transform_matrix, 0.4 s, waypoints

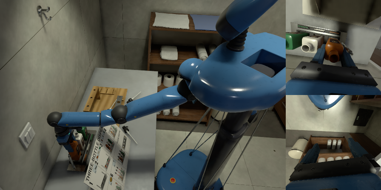R 250 -230 849, 24 -2 -97, 45 89 9, 94. L 401 744 974, -13 -12 -98, -71 70 0, 49. Base. Camera -352 888 1979, 56 -49 -67, -64 -77 2
right matrix: -0.861 0.449 0.239 0.250 0.458 0.889 -0.019 -0.230 -0.221 0.093 -0.971 0.849; gripper: 0.094
left matrix: -0.688 -0.714 -0.126 0.401 -0.704 0.700 -0.124 0.744 0.176 0.003 -0.984 0.974; gripper: 0.049
base: 0.000 0.000 0.000

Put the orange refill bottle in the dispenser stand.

left matrix: -0.683 -0.721 -0.117 0.400 -0.710 0.693 -0.121 0.743 0.169 0.000 -0.986 0.967; gripper: 0.037
